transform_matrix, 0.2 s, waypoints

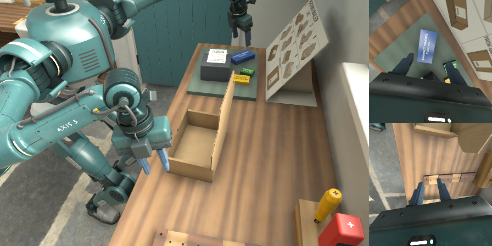R 488 -351 952, 18 2 -98, 91 37 17, 33. L 530 446 882, 16 18 -97, 74 -67 0, 81. Base. Camera 688 -669 1430, -27 67 -69, 94 34 -4
right matrix: -0.371 0.911 0.179 0.488 0.928 0.373 0.021 -0.351 -0.048 0.173 -0.984 0.952; gripper: 0.033
left matrix: 0.654 0.740 0.158 0.530 0.717 -0.673 0.180 0.446 0.239 -0.005 -0.971 0.882; gripper: 0.081
base: 0.000 0.000 0.000

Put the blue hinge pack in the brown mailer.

right matrix: -0.374 0.910 0.180 0.488 0.926 0.377 0.019 -0.352 -0.051 0.174 -0.983 0.952
left matrix: 0.619 0.774 0.136 0.534 0.753 -0.633 0.177 0.473 0.223 -0.006 -0.975 0.862
